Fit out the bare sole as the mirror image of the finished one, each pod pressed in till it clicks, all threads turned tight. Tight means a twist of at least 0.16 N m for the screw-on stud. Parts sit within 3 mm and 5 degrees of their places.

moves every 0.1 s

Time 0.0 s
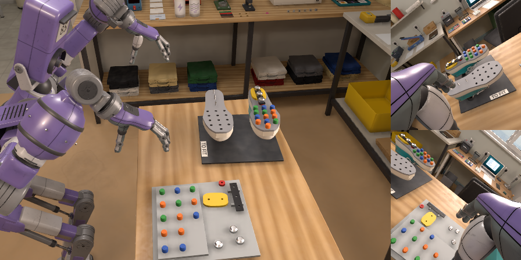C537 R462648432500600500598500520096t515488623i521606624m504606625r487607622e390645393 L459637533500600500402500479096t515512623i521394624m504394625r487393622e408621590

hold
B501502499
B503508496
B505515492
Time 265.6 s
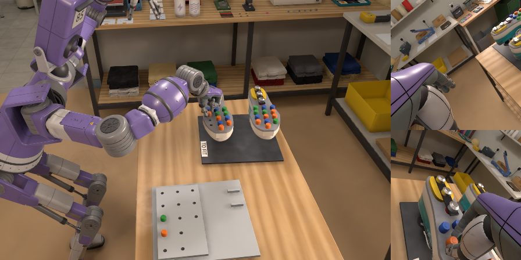C537 R508686526503600503568496574005t516533624i516561625m507545563r490543555e441658455 L443637631500600500400500490096t515512623i521394624m504394625r487393622e382645662

R500501500
Rt502517494i503484494m500500501r500500501
R500503500t503529487i505472487r500500502
R500506500t505539480i508463479r500500501
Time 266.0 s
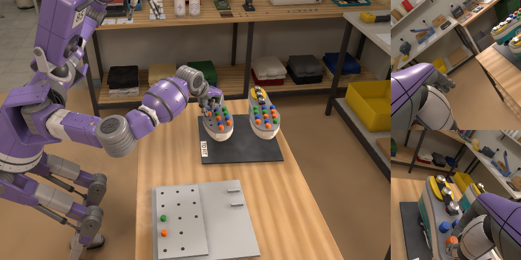C537 R508687526503600503568496574003t516534624i516561625m507545563r490543557e441658455 L443637631500600500400500490096t515512623i521394624m504394625r487393622e382645662

R500510500t505539479i507463478
R500515500499500501500i508462478
R501519500m500500499r500500499
R501521500
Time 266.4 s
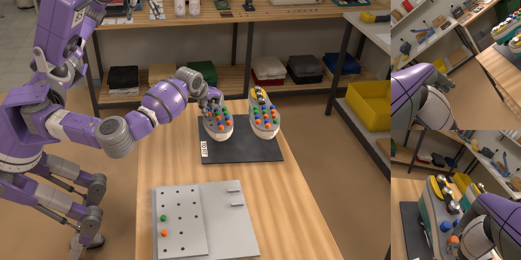C537 R508687526504600504568495573003t515535624i516561625m507545563r490543556e441659455 L442637631500600500400500490096t515512623i521394624m504394625r487393622e382645662

R501521500
hold
hold
R501511501497500503500t502520492i504479492
R501501501496500504500t500500501i500499500
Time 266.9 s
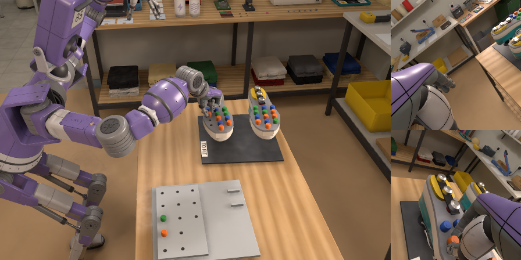C537 R508687526502600501568498573004t515535624i516561625m507545563r490543556e441659456 L443637631500600500400500490096t515512623i521394624m504394625r487393622e382645662

R501495501t500499500i500501500
R499490499t500500499i499502500
R496483488t500500499i499502500
R493482476t500496500i499503500m500500501r500500501
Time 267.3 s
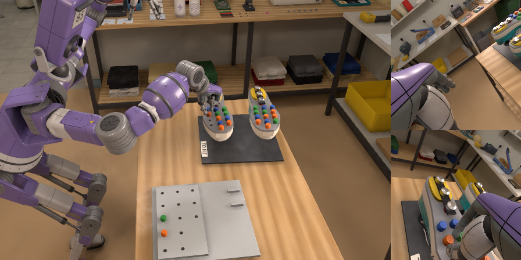C537 R507682522500600500568500573006t515533623i515563625m507545563r490543556e441657456 L443637632500600500400500490096t515512623i521394624m504394625r487393622e382645662

R489488463t500490501i500509500m500499505r500499505e484496473
R485496455t500489501i500509500m500499504e478500466
R484501451i500506500m500499507r500499505e475505465
R484504451m500500506r500499505e474507468
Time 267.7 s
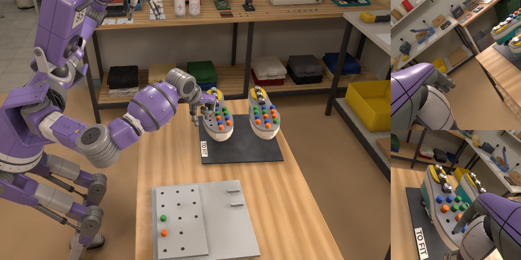C537 R501681503501600500568499573021t515522624i515572625m507544569r490542562e432657443 L443637631500600500400500490096t515512623i521394624m504394625r487393622e382645662

R484509452m500500506r500499505e472508470
R484514452501500500500t500499500r500499503
R485517452r500499502
R486518454
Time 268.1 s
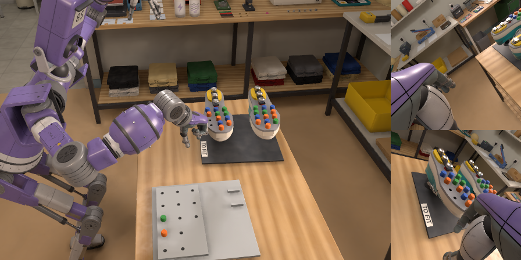C537 R494687482501600501568498573022t515521624i515573625m507544574r490540566e418661430 L443637631500600500400500490096t515512623i521394624m504394625r487393622e382645662

R485518453
R485517454
R485517454500500500500
R485518453
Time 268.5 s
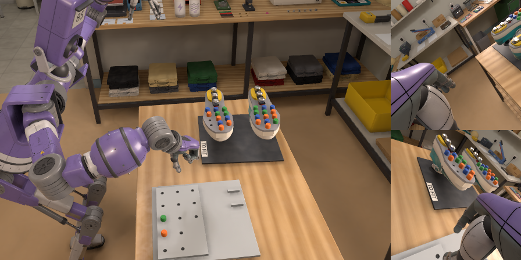C537 R487694461502600502568498574022t515521624i515573625m507544574r490540566e405665422 L443637631500600500400500490096t515512623i521394624m504394625r487393622e382645662

R485518453
R485518453500500500500
R484518453
R485518454
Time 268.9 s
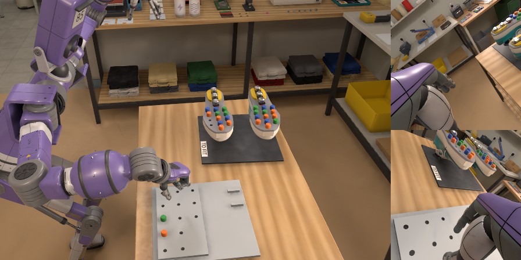C537 R480702441502600502568497574022t515521624i515573625m507544574r490540566e393666418 L443637631500600500400500490096t515512623i521394624m504394625r487393622e382645662

R485518454500500500500
R486518456
R487519461500500500500
R490518470
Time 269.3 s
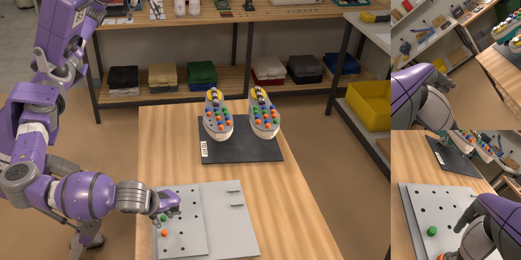C537 R473711422502600503568497574022t515521624i515573625m507544574r490540566e387666416 L443637631500600500400500490096t515512623i521394624m504394625r487393622e382645662

R495510485
R499503496
hold
hold
R500508500t500503500i500497500
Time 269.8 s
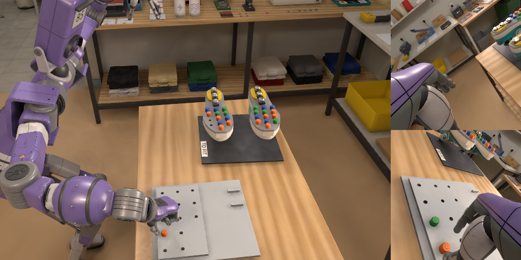C537 R473712420502600502568497574022t515521624i515573625m507544574r490540566e387666416 L443637632500600500400500490096t515512623i521394624m504394625r487393622e382645662

R500516500t500505500i500495500
R500515500t500505500i500495500
R501509501t500505500i500495500
Rt500504500i500495500
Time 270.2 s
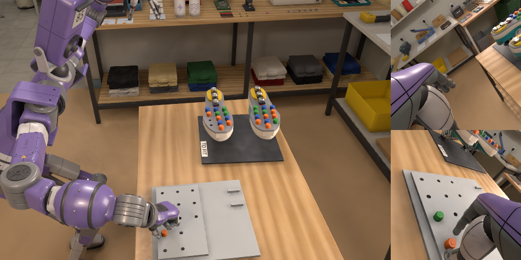C537 R473718420502600502568497574014t515526624i515567626m507544574r490540566e387667416 L443637631500600500400500490096t515512623i521394624m504394625r487393622e382645662

R500502500t500504500i500495500
Rt500504500i500494500
Rt500504500i501494500
Rt500505500i501494500
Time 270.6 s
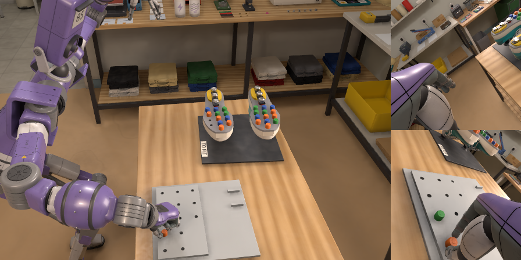C537 R473718420502600502568497574007t515531625i515561626m507544574r490540566e387667416 L443637631500600500400500490096t515512623i521394624m504394625r487393622e382645662

Rt500503499i500496499
Rt501508497i501492497m500500499r500500498
Rt501512496i502488495m500500497r500500497
Rt501513496i502488496r500500497
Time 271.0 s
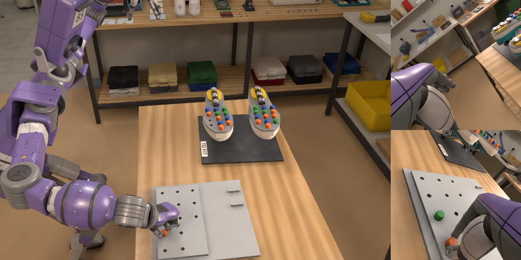C537 R473718420502600502568497574005t515531624i516559625m507544572r490540564e387667416 L443637631500600500400500490096t515512623i521394624m504394625r487393622e382645662

R500497500t501514496i502488496m500500497r500500497
R500493500m500500497r500500497
R500487500t501513496m500500497r500500497
R501482503m500500497r500500497
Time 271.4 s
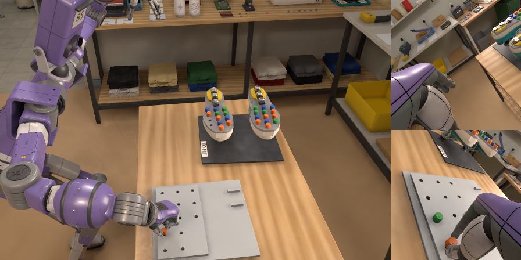C537 R473715420502600502568497574005t515532624i516559625m507544569r490540561e387667416 L443637631500600500400500490096t515512623i521394624m504394625r487393622e382645662

R507481519
R513482536m500500497r500501497
R516482544
R517481546m500500497
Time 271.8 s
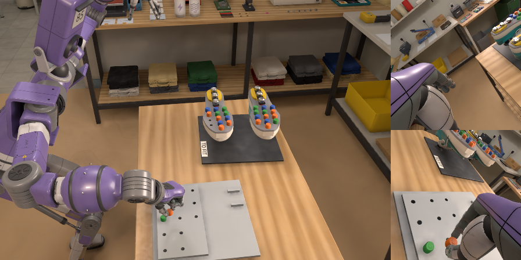C537 R478707433502600502568497574005t515532624i516559625m507544565r490541557e390667417 L443637632500600500400500490096t515512623i521394624m504394625r487393622e382645662

R516481545r500501499
R516481545
R517481547m500501499r500502499
R517481548501500499500
